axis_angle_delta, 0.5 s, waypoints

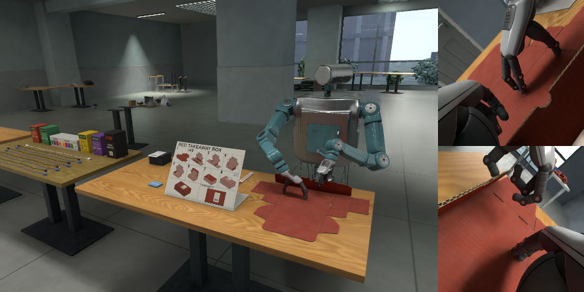R 579 -58 765, 2 2 -100, 9 100 2, 96, tips 16 -9 123, 21 106 124, 6 105 125. L 492 58 804, -1 0 -100, -98 21 1, 26, tips 17 -19 107, 16 -75 108, 6 -43 74. Base. Camera 1944 251 1451, -84 -46 -29, -47 88 -3

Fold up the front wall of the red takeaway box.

right position: -0.3 -0.2 -1.0; rotation: -0.86 0.50 0.00 2.1; gripper: 9.5; thumb: 0.1 0.1 0.0; index: 0.0 0.0 0.0; middle: -0.1 -0.4 0.2
left position: -3.4 7.0 0.1; rotation: -0.11 -0.41 -0.91 12.6; gripper: 2.5; thumb: -0.1 0.0 0.0; index: 0.0 0.0 0.0; middle: 0.0 0.0 0.0
base: 0.0 0.0 0.0
